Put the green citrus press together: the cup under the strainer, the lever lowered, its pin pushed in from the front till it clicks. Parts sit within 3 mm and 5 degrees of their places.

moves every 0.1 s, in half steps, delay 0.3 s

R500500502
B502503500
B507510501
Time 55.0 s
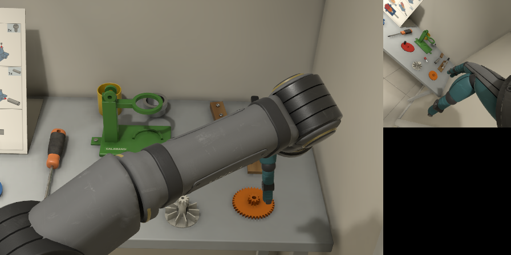C539 R528648406500600500503500600081t513490603i518589604m503590605e466614337

B513519502
B520529503
B526537503
B531544504
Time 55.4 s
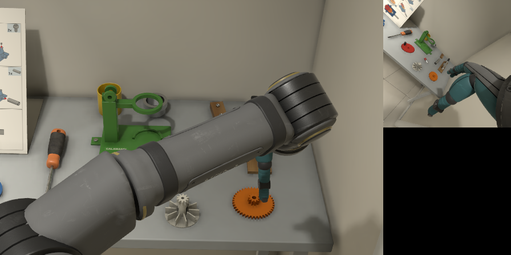C539 R524649409500600500502500600081t513490603i518589604m503590605e462614340

B534549504
B536553505
B537554505
B537554505
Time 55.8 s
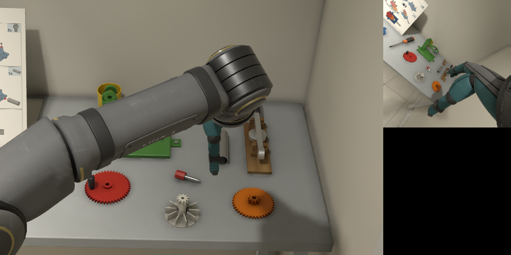C539 R505649423500600500501500600081t513490603i518589604m503590605e444614354

B536551504
B533547504
B528541504
B523534503
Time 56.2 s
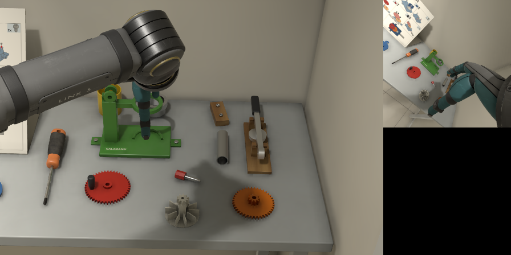C539 R480649440500600500500500600081t513490603i518589604m503590605e420614370

B518526502
B511516501
B505506501
hold
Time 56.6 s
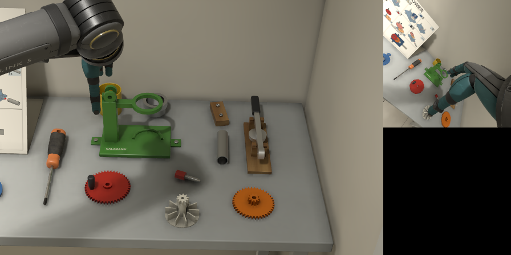C539 R464648452500600500499500600081t513490603i518589604m503590605e405614380

hold
hold
hold
hold
